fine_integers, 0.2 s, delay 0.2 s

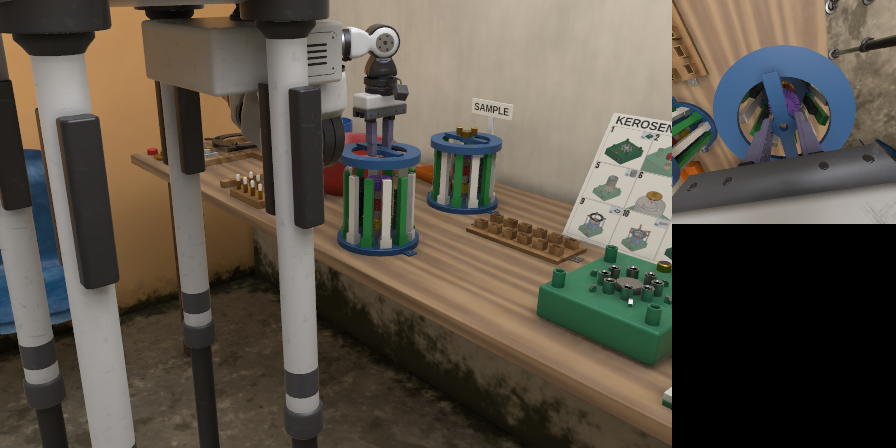R 591 202 209, 0 -1 -100, -100 1 0, 31. Base. Camera -345 -803 558, 59 73 -35, 78 -63 0
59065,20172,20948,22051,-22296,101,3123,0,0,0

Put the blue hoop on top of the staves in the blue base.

59102,20079,18945,22043,-22305,104,29,0,-1,0
